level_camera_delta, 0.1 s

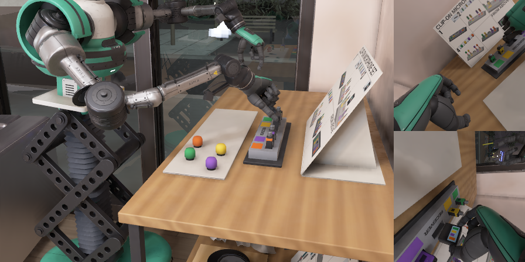R 222 366 1135, 66 71 -24, 27 8 96, 25, tips 15 19 124, 15 73 125, 6 45 63, -10 42 56, -22 42 51. L 190 286 1458, 0 100 0, -90 0 44, 28, tips 15 -17 124, 15 -77 125, 7 -43 74, -10 -40 66, -22 -39 60. Base. Camera 1312, 0 34 94, 100 1 0

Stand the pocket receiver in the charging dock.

R498503502500501500485t501514498i502486497m500500500r500499501l500500500 L500500500500500500499t500500500i500500500m500500500r500500500l500500499 B500500500
